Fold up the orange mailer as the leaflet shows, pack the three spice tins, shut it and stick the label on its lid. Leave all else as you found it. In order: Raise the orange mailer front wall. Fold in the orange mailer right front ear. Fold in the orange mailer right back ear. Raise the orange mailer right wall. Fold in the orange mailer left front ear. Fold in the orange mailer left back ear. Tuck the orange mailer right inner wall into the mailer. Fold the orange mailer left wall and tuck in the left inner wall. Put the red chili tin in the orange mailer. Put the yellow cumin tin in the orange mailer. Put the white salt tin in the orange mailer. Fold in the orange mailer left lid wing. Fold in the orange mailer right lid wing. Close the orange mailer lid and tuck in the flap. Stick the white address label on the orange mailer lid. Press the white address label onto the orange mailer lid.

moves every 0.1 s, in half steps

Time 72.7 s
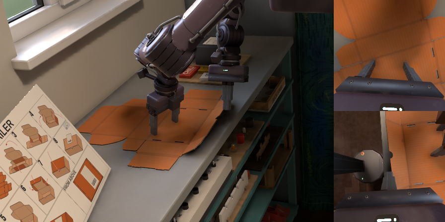C526 R518686623485593467409500542000e564572691 L471693618484597516570500572080e487603534

R464482531512504493500
R464488529514504497500
R456496531512504501500
R448506534510504501500
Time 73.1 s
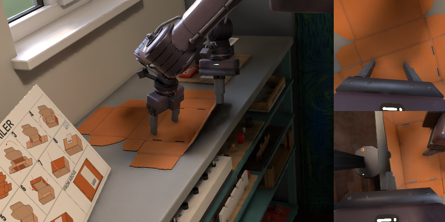C526 R514682626490596472409503541000e559569689 L471693619483597517570500572080e487603534

R441518537
R444532534
R459528519e476510480
R467534517
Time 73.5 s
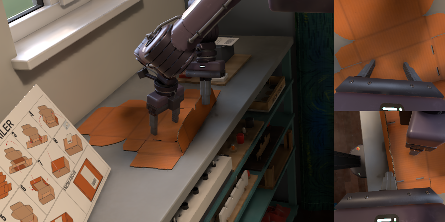C526 R503685632490596475410501543000e554570686 L471693618484597516570500571080e487603534

R477538514
R485534511
R493530509
R499528508
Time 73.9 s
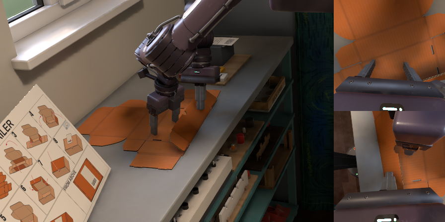C526 R500689633489596475410500543000e552572683 L471693618483597516570500571080e487603534

R523512506
R553494508
R584498524
R585500540e574500545
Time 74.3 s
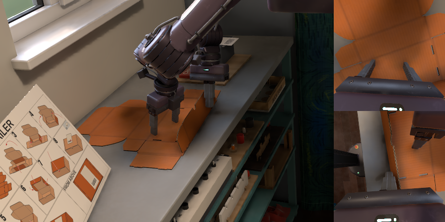C526 R509689636489597477410500543000e559571689 L471693618484597516570500571080e487603534

R552504556
R509510562
R467508539
R446506506
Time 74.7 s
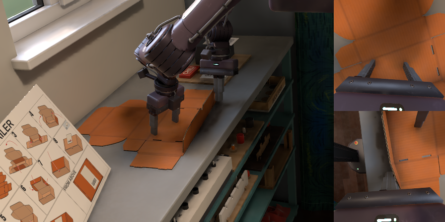C526 R513690647489596476410500543000e567571693 L471693618484597516570500571080e487603534

R440502476
R445498460
R462498445
R479498429
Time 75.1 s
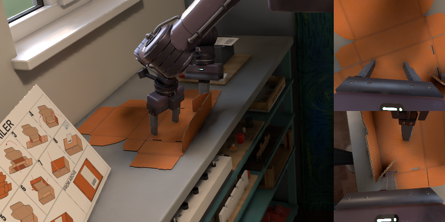C526 R502691641489597476410500543000e558574687 L471693618484597516570500571079e487603534

R499500436e472508478
R510498449e483504487
R512498469 Le501500508
R507498485
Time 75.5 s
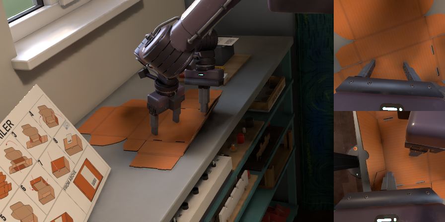C526 R502690630488597477410500543000e554575684 L472693618484597516571500570079e486603534

R486480505
R466458523500500498500
R460452555508500495500
R466458583514500493500
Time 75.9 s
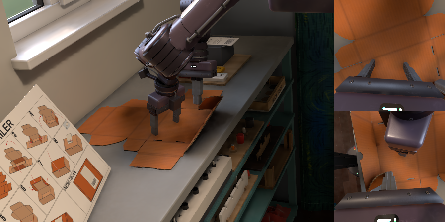C526 R497683636490597479410500543000e553570685 L472693618484597516571500570079e486603534

R467472599519500492500
R466490603523500490500
R464504601525500488500e455490463
R465514595525500488500e452500453
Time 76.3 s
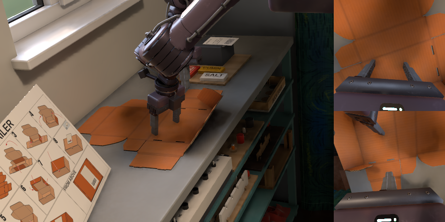C526 R489680659498600495410500543000e547566681 L472693618484598516571500570079e486603534

R470522579523500490500e452518448
R480526558519500491500e462524447
R490518531512500495500
R497506510
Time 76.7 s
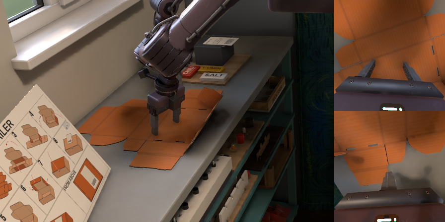C526 R484685672504600508410500543000e540569672 L472693618485598516571500570079e486603534

R500502504502500500500
hold
hold
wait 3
R500502500
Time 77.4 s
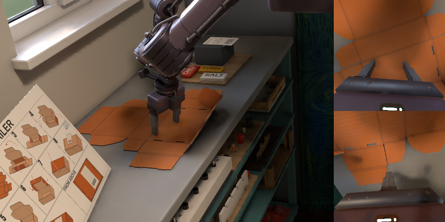C526 R484685672505599509410500543000e539569671 L472693618484598516571500570079e486603534

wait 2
R502500500
hold
R498502502
R482514505504492498500
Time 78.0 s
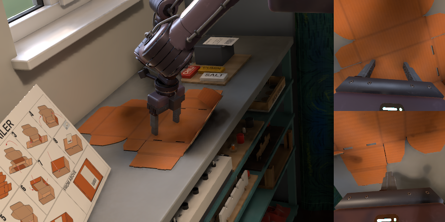C526 R484685672504599509410500543000e539570671 L472693618484598516571500570079e486603534

R468528506508486497500e473546436
R474530500506490500500e482550443
R492528497e493540460
R500524498e498532470
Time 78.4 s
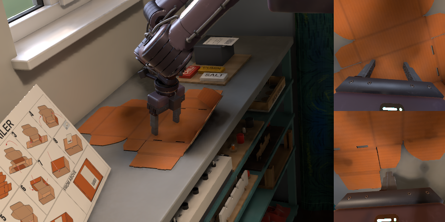C526 R479692673505599513407500537000e535579660 L472693618484598516571500570079e486603534

R502518498e498526474
R499510492
R499504488
R494504480498500500500
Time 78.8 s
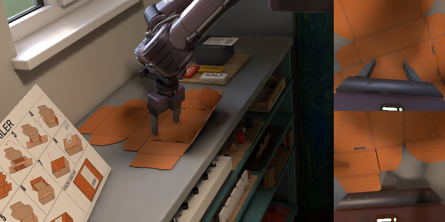C526 R479694673505599514407500537000e535581657 L472693618484598516571500570079e486602534

R494504474
R494496474
R496488480
R494478476
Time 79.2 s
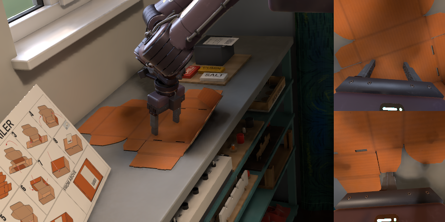C526 R478693671506599514407500538000e535581657 L472693618485598515571500570079e486602534

R494472474
R492470469488498505500
R489472463481498508500
R489476459473498510500
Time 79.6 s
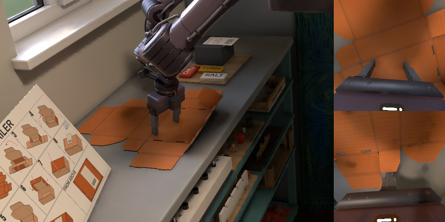C526 R477686669503599510407499538000e536575664 L472693618485598515571500570079e486602534

R486480453467498511500
R487486455465500513500
R487492459467500513500
R487498463473500510500
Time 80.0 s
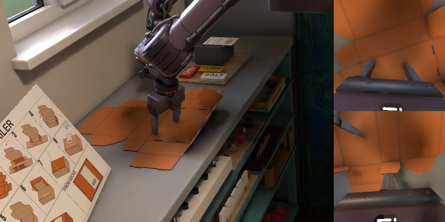C526 R474683660495599486407500537000e541574672 L472693618484598516571500570079e486603534

R485506461479500510500
R485514461486500505500
R487518461
R489524463
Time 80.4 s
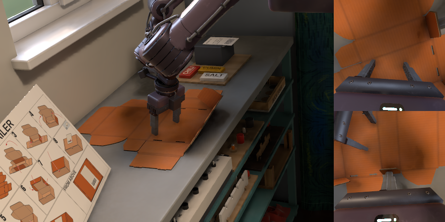C526 R471686652491596475407500537000e541578669 L472693618485598516571500570079e486603534

R490528471
R494528480
R497522488
R500502498
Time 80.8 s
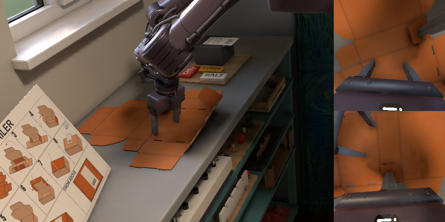C526 R469692647491597476407500537000e538582662 L472693618484598516571500570079e486603534

R505478508
R511460513504504498500
R513452515506510496500
R515452517506516494500
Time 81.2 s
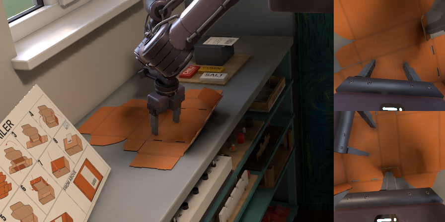C526 R470684650491597478408501540000e540578669 L472693618484598516571500570079e486603534

R520456521506524494500e511470533
R524466524505530492500
R528474530507534491500
R533484534507536491500
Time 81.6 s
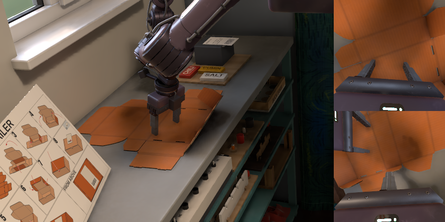C526 R475676655493599485420503560000e545572677 L472693618484598516571500570079e486603534

R535494533508536493500
R537500533508536493500
R537504533506536494500
R535504535506536494500
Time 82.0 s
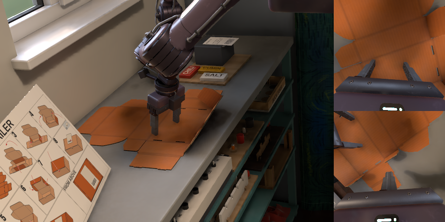C526 R483676663495600492440503580000e551573683 L472693618484598516571500570079e486603534

R537504535508536493500
R537504533508536495500
R537504533508536495500
R537506533508536493500
